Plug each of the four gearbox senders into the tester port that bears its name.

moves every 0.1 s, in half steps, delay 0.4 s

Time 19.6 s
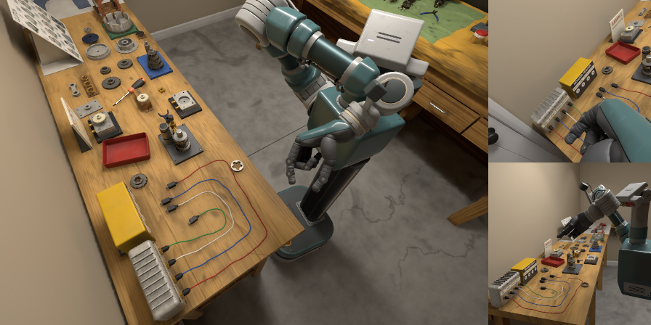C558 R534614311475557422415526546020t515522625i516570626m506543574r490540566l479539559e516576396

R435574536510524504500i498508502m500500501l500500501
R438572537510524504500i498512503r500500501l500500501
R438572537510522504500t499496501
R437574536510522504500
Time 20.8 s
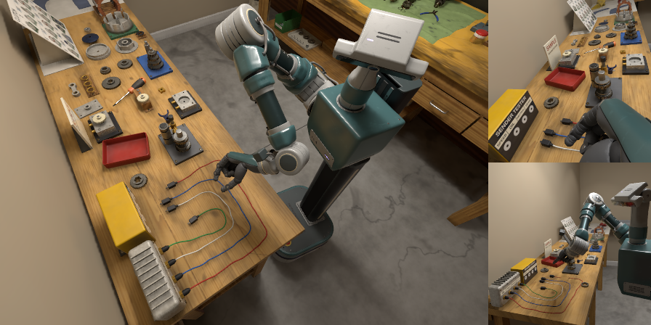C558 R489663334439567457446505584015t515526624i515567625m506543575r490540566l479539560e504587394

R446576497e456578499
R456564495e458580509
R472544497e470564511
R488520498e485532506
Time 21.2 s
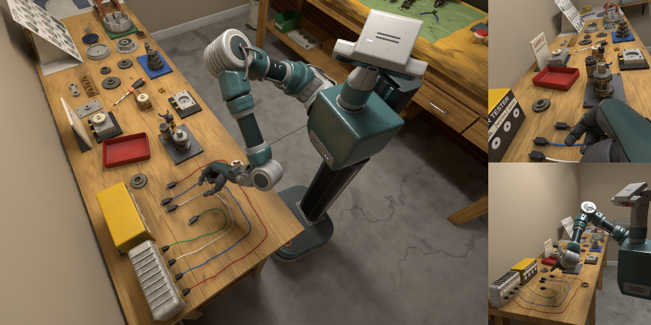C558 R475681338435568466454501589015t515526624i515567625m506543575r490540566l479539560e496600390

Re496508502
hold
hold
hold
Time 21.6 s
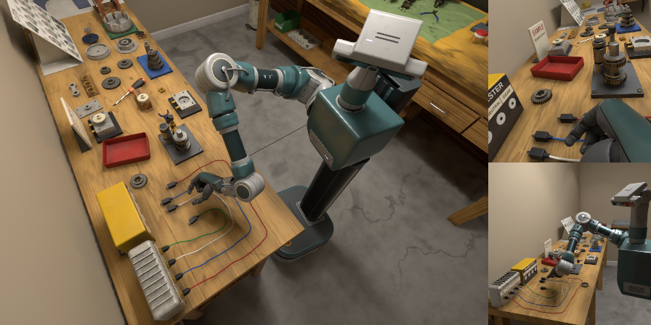C558 R465695338434568467455500589015t515526624i515567625m506543575r490540566l479539560e488615390

hold
R504498498
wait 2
R504498498
hold
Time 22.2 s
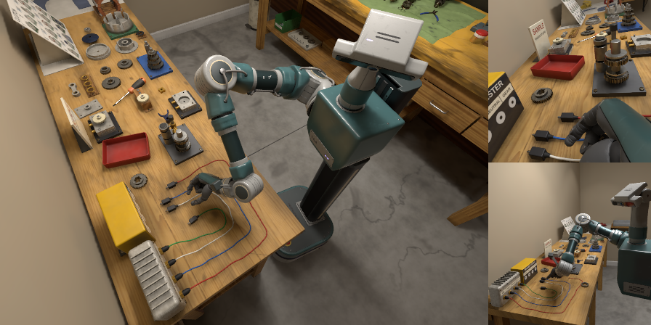C558 R464695338434568467455500589015t515526624i515567625m506543575r490540566l479539560e487616391

R500500500
R480512498500504500500e493518503
R454526494501506497500e480544515
R442534492503508497500e480554513
R443536494502508495500e483554507
R457536490502508495500e486556504
R470534491503506497500e492548497
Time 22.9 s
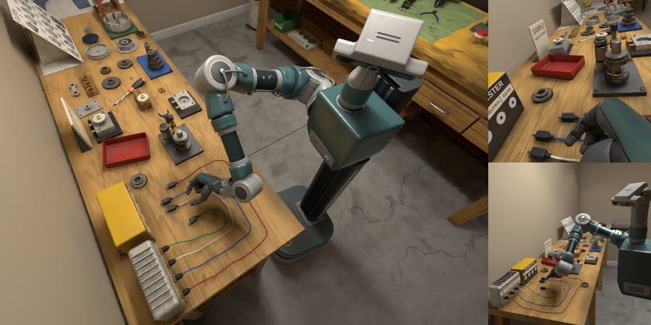C558 R463696338434568467456500590015t515526624i515567625m506543575r490540566l479539560e487617391

R482530494502504499500
R491522495
R498510496
hold
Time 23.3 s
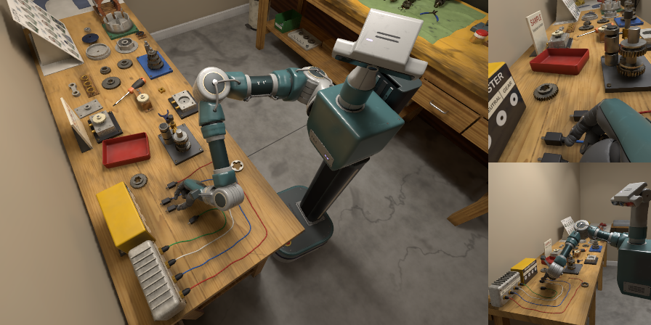C558 R451704336435571473461500592015t515526624i515567625m506543575r490540566l479539560e483628393

hold
Rt500506500i500495500
R502500499
Rt500505500i500495500
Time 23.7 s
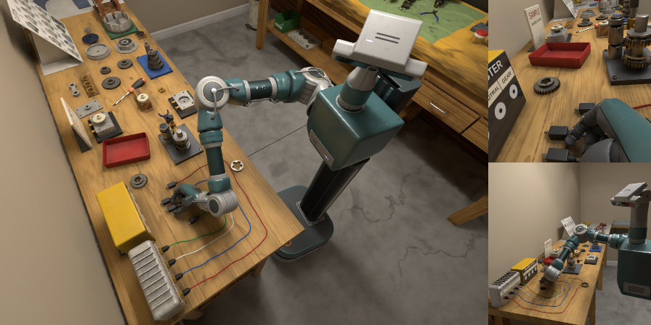C558 R448709335435572474463500593015t515526624i515567625m506543575r490540566l479539560e483633391

Rt500505500i501495500
Rt500504500i501495500
Rt500501500i500498500
Rt501511496i502488496m500500498r500500499l500500499
Rt503523491i504477490m500500497r500500497l500500497
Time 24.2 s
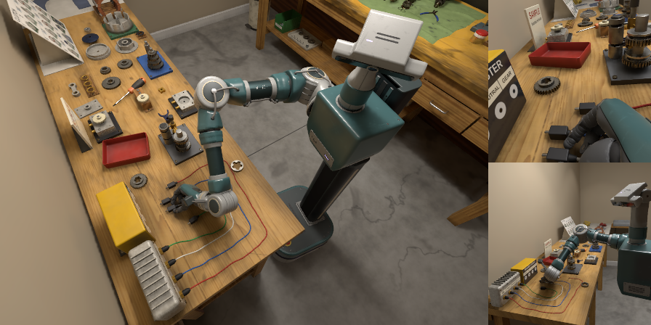C558 R448709335435572474463500593007t515531624i515563626m506543575r490540566l479539560e483633391

Rt504533484i506468483m500500497l501500497
Rt504532485m500500497r500500497
Rm500500497r500500497l501501498
Rm500500497l501500498
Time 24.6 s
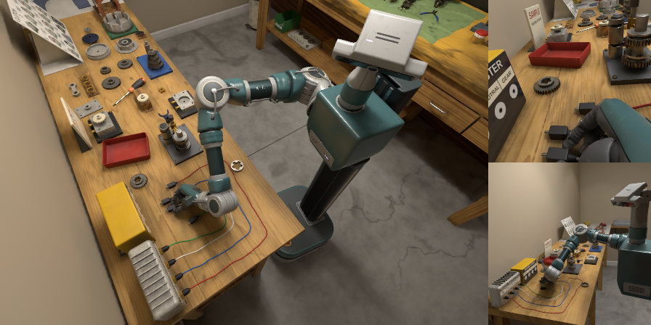C558 R448709335435572474463500593004t515533625i516560626m506543574r490540566l479539560e483633391

Rm500500497r500500497l500500498
Rm500500497l500500498
Rm500500497r499500497l500500498
R503486497
R501460491500498500500m500500497r500501498l500501498
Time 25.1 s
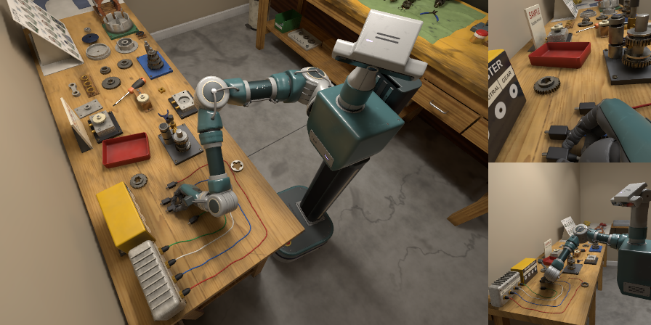C558 R448709335435572474463500593001t515535624i516559625m506544569r491540561l479540555e483633391

R498446475500496500500
R492450447500492500500
R489468429500490500500m500501499r499501499l500501499
R487484434501490502500
R492496456
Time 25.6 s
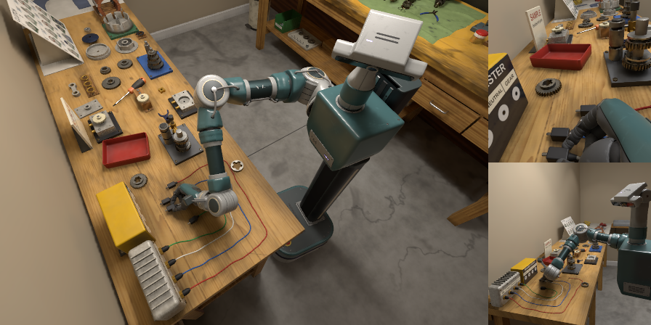C558 R448706335435572474462500593002t515535624i516559625m506544565r490540558l479540552e483631392

R498500481498496501500t505531485r500502499
hold
R503498501
hold
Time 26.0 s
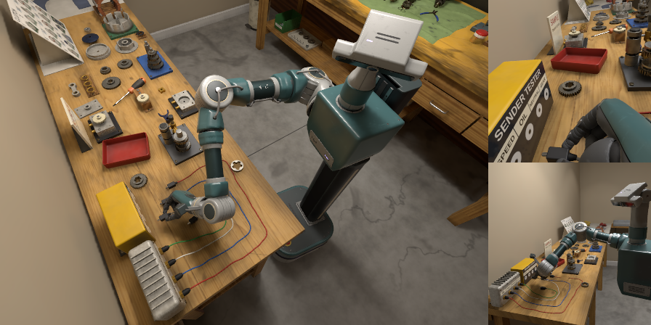C558 R445699322437572470457500590002t515535624i516559625m506544563r490541556l478541551e486629385

R498500496502500499500
R489500489503502497500
R484500487
R484500487
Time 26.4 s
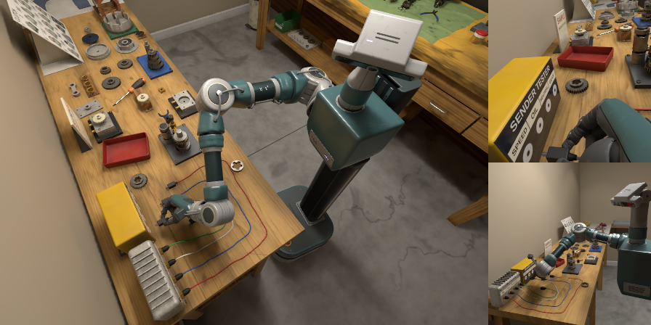C558 R445699320437571468455500589002t515535624i516559625m506545563r490543556l478542551e486629384

R487500490
R492498492
R495498493500502500500
R497498493
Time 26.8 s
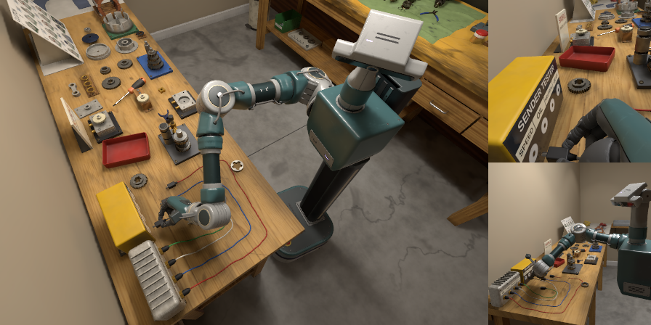C558 R442699318438573470456500590002t515535624i516559625m506545563r490543556l478542551e487630382

R493500490500504500500
R491500489500504500500
R491500489500504500500
R491500489501504502500
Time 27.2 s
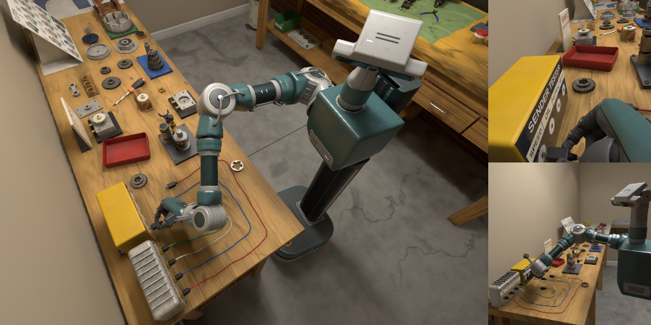C558 R440699317438573470457500590002t515535624i516559625m506545563r490543556l478542551e487631381

R490500487
R491502489t508529487
R492502492498500501500
R496502495
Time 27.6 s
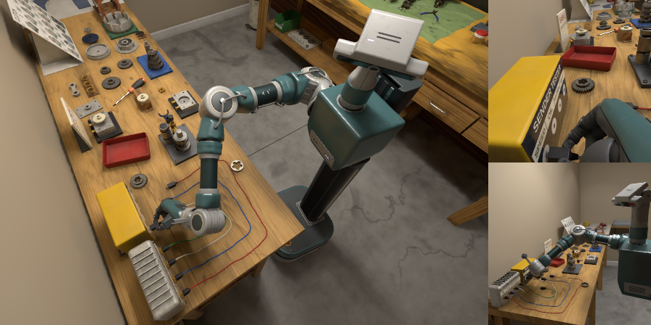C558 R439699315438573472459500591001t514536623i516560625m506545563r490543556l478542551e488632379

hold
R498500494
R501500497
R504498500
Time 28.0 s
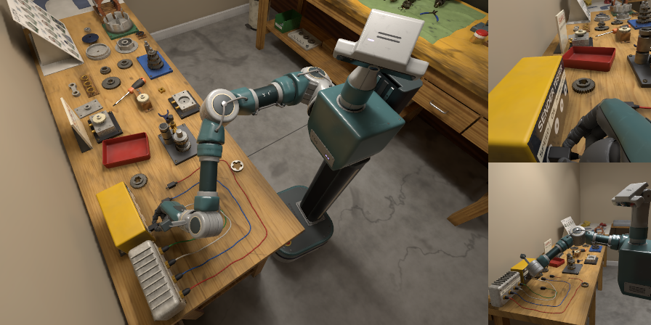C558 R438699315437573474461499592001t514536623i516560625m506545563r490543556l478542551e489633377

R505498502
R508498503
hold
hold
Rt505525490i504473488
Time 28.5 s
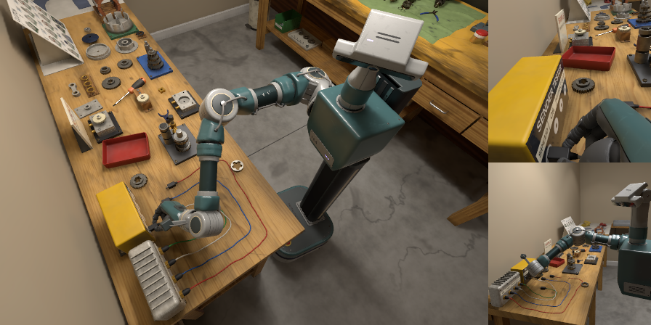C558 R439699315437573473460500592001t514536623i516560625m506545563r490543556l478542551e488633378

Rt502510497i501489497
Rt500499500i500501500
Ri500501500
Rt500499500i500501500
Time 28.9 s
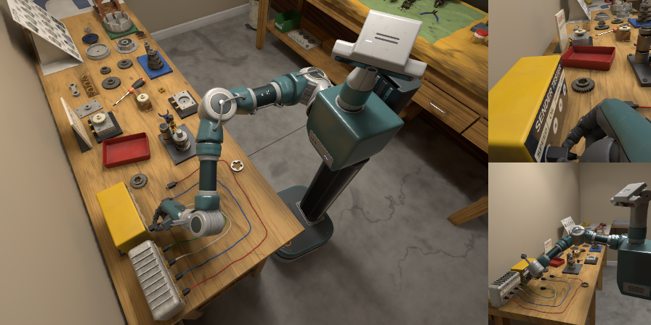C558 R439699315437573473460500592002t515535624i516560625m506545563r490543556l478542551e488632378

Rt500498499i500501499
Rt500494499i500504499m500500501r500499501l500500501
Rt500495500i499505499m500499505r500498504l500499504
R503496501i499503500m500498507l500499503
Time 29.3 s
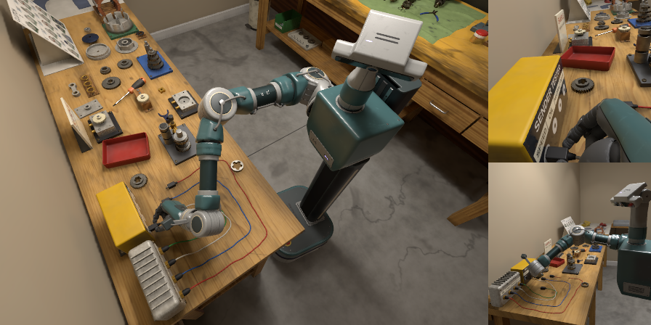C558 R439699315437573473460500592005t515533624i516562626m506545563r490543556l478542551e488632378

R509482507m500499507r500499506l501498505
R518464516t500498501i499501501m500500506r500499505l500500503
R525458544m500501504r500499504l500500503
R531466574500498500500r500500502
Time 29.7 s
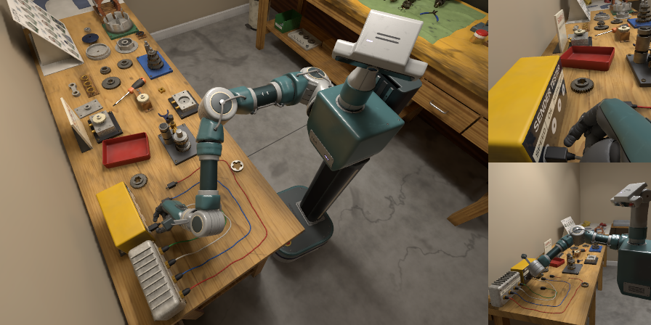C558 R439699315437573473460500592012t515528624i516567625m506544566r490541558l478541553e488632378

R532480595499496503500r500500502
R531492602499494503500l501500501
R531502602499494503500
R532512601499494503500m500500501
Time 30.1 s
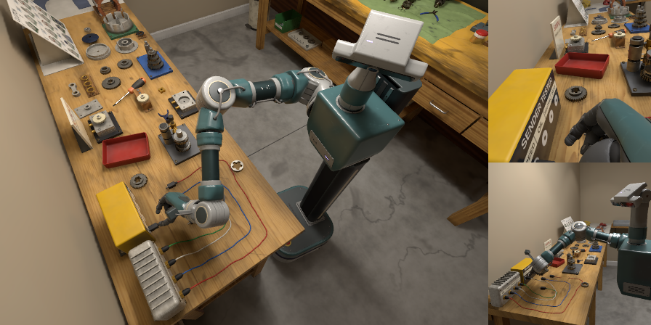C558 R443692322437573473460500592015t515526625i515568626m507543573r490540564l478540557e487627383

R535520596499494503500l500499501
R533524588497492503500
R529524573497494503500
R523522558499496503500
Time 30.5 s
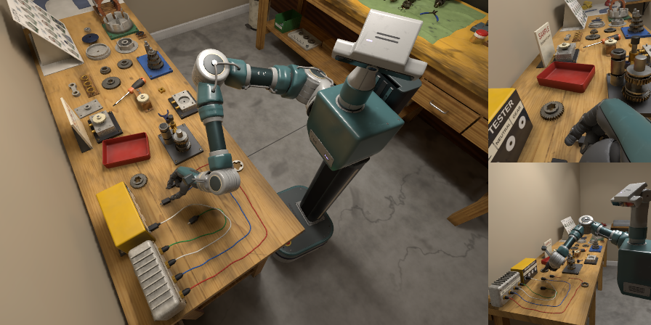C558 R449691343437571469456500590015t515526625i515568626m507544574r490540566l479540558e483620403

R514514533501498502500
hold
hold
hold
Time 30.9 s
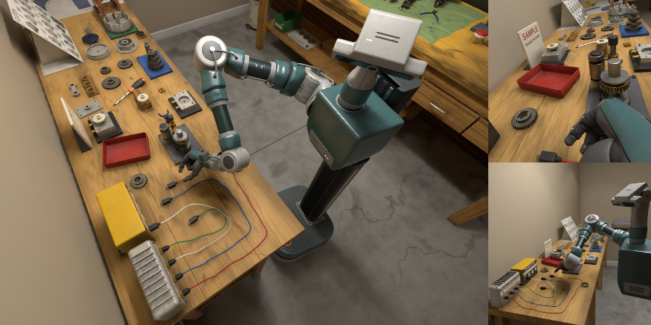C558 R455696361437569464451501587015t515526625i515568626m507544574r490540566l478539559e481620419

R481510491502502499500
R462524482501504497500e496510480
R454532478503506497500
R459532481503508497500
